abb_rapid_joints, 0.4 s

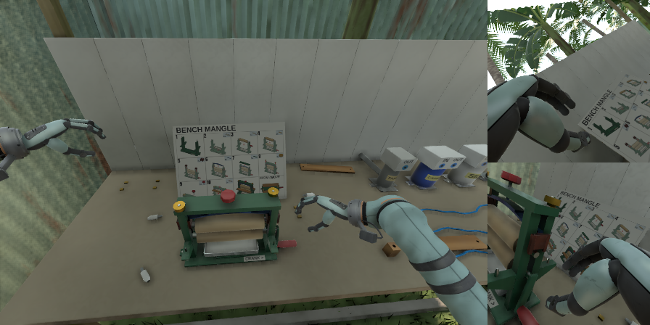R joints 13 46 0 119 98 -69 25, 446 -205 150, 5 57 -82, 85 40 33, 41, tips 13 13 104, 18 66 105, 3 66 105. L joints 38 72 -7 87 144 -57 -31, 564 330 341, 43 -56 -71, -50 50 -71, 36, tips 13 -15 104, 18 -64 105, 3 -63 105. Torso joints 274. Base. Camera 133 -6 578, 81 -7 -58, -8 -100 1
T_ROB_R: MoveAbsJ [13.4,45.9,-0.2,118.9,97.6,-68.8,24.6], vmax, fine, tool0;
T_ROB_R: g_MoveTo 40.6;
T_ROB_R: Set_thumb [12.7,12.7,104.3];
T_ROB_R: Set_index [17.9,65.9,105.2];
T_ROB_R: Set_middle [3.3,65.9,105.3];
T_ROB_L: MoveAbsJ [38.1,71.6,-7.5,86.5,144.2,-56.5,-31.1], vmax, fine, tool0;
T_ROB_L: g_MoveTo 36.1;
T_ROB_L: Set_thumb [12.8,-14.9,104.2];
T_ROB_L: Set_index [17.5,-63.8,105.2];
T_ROB_L: Set_middle [3.3,-63.4,105.2];
Set_torso [273.5];
Set_base [0.0,0.0,0.0];

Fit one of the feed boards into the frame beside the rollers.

T_ROB_R: MoveAbsJ [12.9,45.8,0.3,118.4,98.5,-68.6,23.6], vmax, fine, tool0;
T_ROB_R: g_MoveTo 40.9;
T_ROB_R: Set_thumb [12.8,12.7,104.4];
T_ROB_R: Set_index [17.9,66.4,105.3];
T_ROB_R: Set_middle [3.2,66.0,105.3];
T_ROB_L: MoveAbsJ [38.4,71.8,-8.0,87.2,143.5,-55.8,-30.6], vmax, fine, tool0;
T_ROB_L: g_MoveTo 36.0;
T_ROB_L: Set_thumb [12.6,-15.0,104.2];
T_ROB_L: Set_index [16.9,-63.8,105.2];
T_ROB_L: Set_middle [3.3,-63.5,105.2];
Set_base [0.0,-24.0,0.0];
